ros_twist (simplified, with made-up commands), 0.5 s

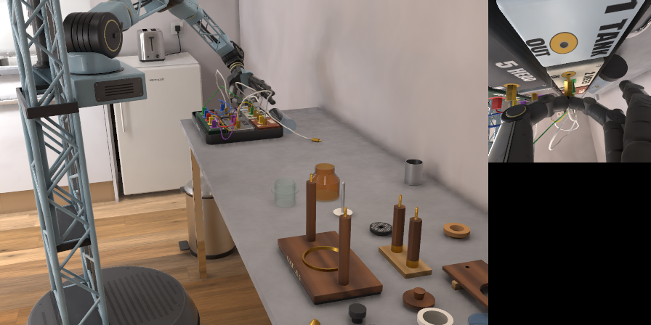R 711 289 88, -11 -79 -61, 94 -29 21, 0, tips 0 -13 159, 30 97 175, 0 6 162, -30 97 175. Base. Camera -250 -1659 599, 41 85 -33, 90 -44 -3

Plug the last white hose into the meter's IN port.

twist: {linear: {x: 0.006, y: 0.010, z: 0.003}, angular: {x: 0.06, y: -0.02, z: 0.01}}
gripper: {position: 0.000}
thumb: {thumb_x: 0.000, thumb_y: 0.000, thumb_z: 0.000}
index: {index_x: 0.000, index_y: 0.000, index_z: 0.000}
middle: {middle_x: 0.000, middle_y: 0.000, middle_z: 0.000}
ring: {ring_x: 0.000, ring_y: 0.000, ring_z: 0.000}
cmd_vel: {linear: {x: 0.000, y: 0.000}, angular: {z: 0.000}}
